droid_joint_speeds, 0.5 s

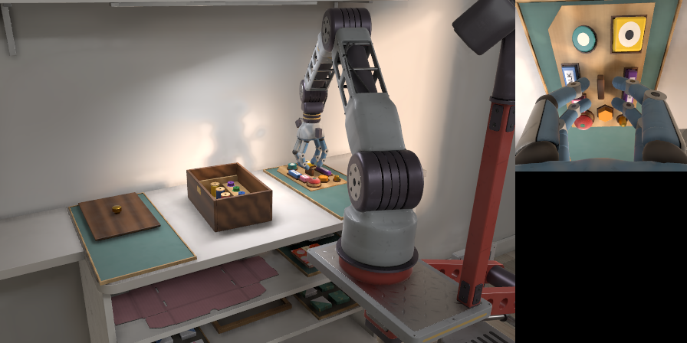R joints 110 44 86 0 50 69, 78 -596 53, 0 0 -100, -100 -2 0, 32, tips 18 -24 147, 18 24 147, -18 24 147, -18 -24 147. Torso joints 359. Base. Camera 953 686 601, -43 -83 -35, -89 46 0

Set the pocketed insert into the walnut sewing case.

[0.00, 0.05, 0.02, 0.00, -0.07, 0.00, 0.81, 0.000, 0.001, 0.000, 0.000, -0.003, 0.002, 0.000, -0.001, 0.000, 0.000, 0.001, 0.002, 0.000, 0.000, 0.000, 0.000]
